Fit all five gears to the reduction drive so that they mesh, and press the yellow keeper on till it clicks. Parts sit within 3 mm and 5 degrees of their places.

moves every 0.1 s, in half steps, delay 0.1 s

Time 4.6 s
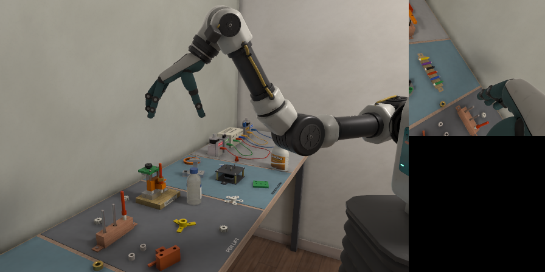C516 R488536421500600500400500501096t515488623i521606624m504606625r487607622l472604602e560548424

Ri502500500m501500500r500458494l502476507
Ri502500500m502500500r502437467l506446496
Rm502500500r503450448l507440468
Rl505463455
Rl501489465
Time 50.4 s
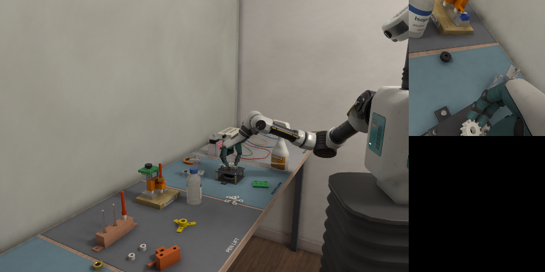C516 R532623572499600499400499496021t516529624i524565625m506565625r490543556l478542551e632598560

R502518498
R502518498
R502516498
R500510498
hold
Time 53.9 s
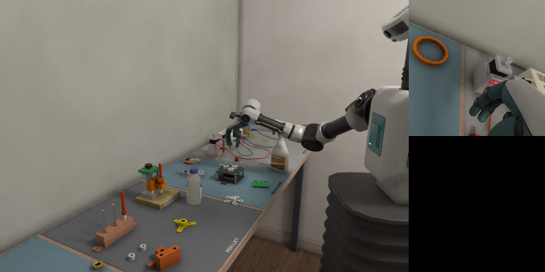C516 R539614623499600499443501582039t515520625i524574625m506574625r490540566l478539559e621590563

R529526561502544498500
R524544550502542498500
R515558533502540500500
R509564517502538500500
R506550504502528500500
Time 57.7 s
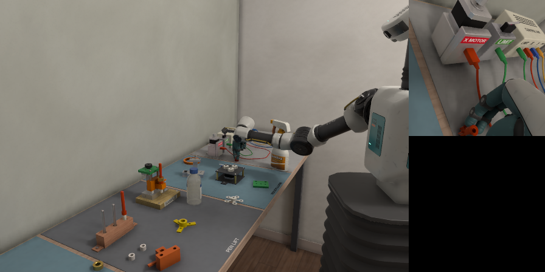C516 R545637636501600500485501599007t515534624i524557626m506555625r490541560l479541554e607592555

R498422496500488502500
R495398492500476502500
R483394485500468500500
R464410475500466500500
R460444472500474500500
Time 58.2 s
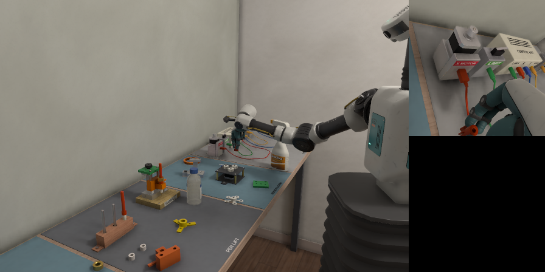C516 R543620636500600500472500596007t515534624i524557626m506556625r490541560l478541554e610588560

R475472482500486500500
hold
hold
hold
R504496496
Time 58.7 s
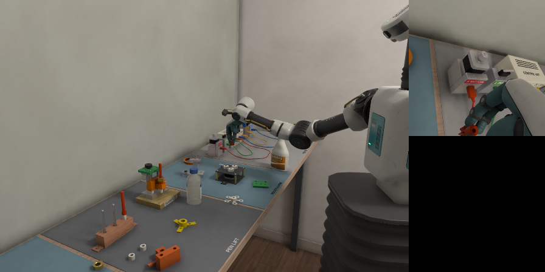C516 R538613632501600500461501592007t515534624i524557626m506556625r490541560l478541554e607586559

hold
B497499503
B489497513
B477495527
B464491542
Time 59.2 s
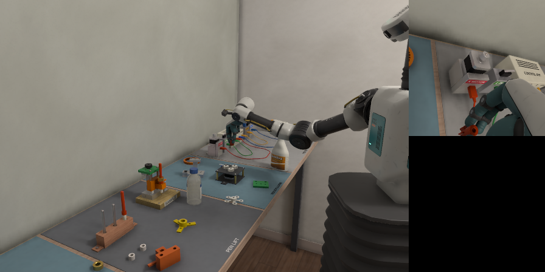C516 R536613630501600500459501591007t515534624i524557626m506556625r490541560l478541554e608586559

B454488553
B446485562
B442484566
B441484568
B445485564
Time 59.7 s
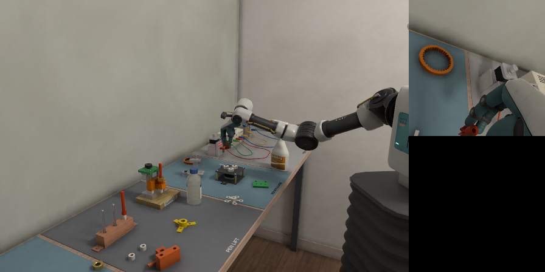C516 R530613613500600500443500582007t515534624i524557626m506556625r490541560l478541554e612586556

B450486559
B458488550
B468492538
B480495524
hold
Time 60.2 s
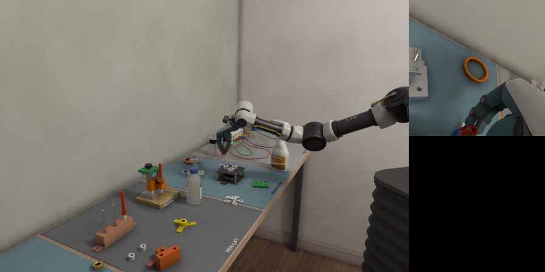C516 R525613593500600500428500570007t515534624i524557626m506556625r490541560l478541554e616586552

hold
hold
hold
hold
hold
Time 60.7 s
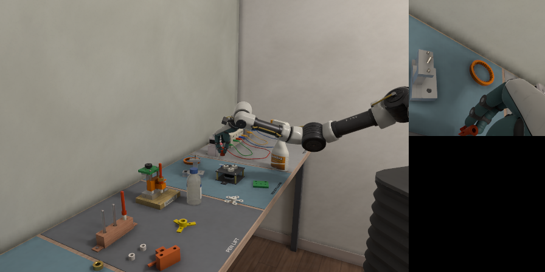C516 R523613591501600500427501569007t515534624i524557626m506556625r490541560l478541554e617586552

hold
hold
hold
hold
hold
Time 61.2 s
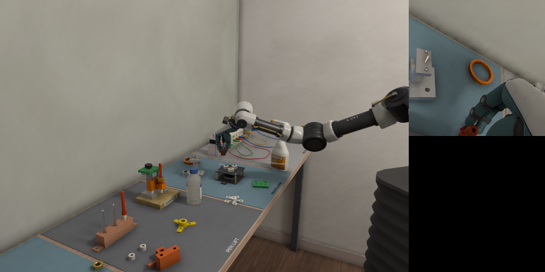C516 R524613591501600500427500569007t515534624i524557626m506556625r490541560l478541554e617586552

R516496479500486502500
R530498458500474504500
R539502445499466506500
R537506443497464506500
R530516450498466504500t500506498i500496498r500501499
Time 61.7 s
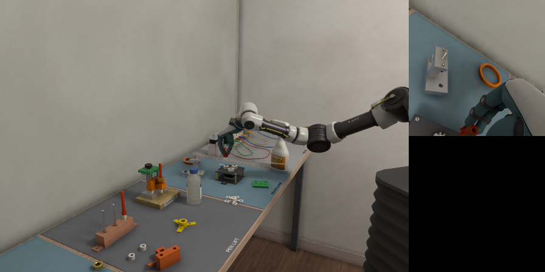C516 R528613585498600500419499558007t515534624i524557626m506556625r490541560l478541554e625590559

R523524464498470504500i499495498l500500499
R512520479498480502500r500501498
Ri499496499
Rt501504499i500497499m500499500r499500500
Rr500500501
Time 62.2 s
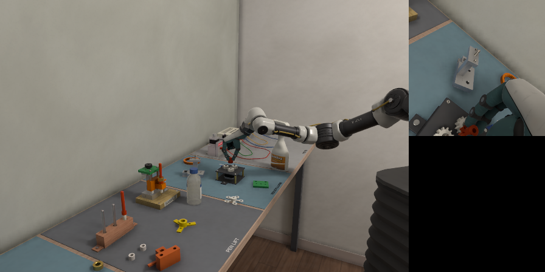C516 R532618577496600498408497540007t514534624i524556626m506556625r490542558l478541553e635590567

Rl501500501
R504498498502502500500m500498499
R504504498504504500500
R504510496506504501500
R502514496
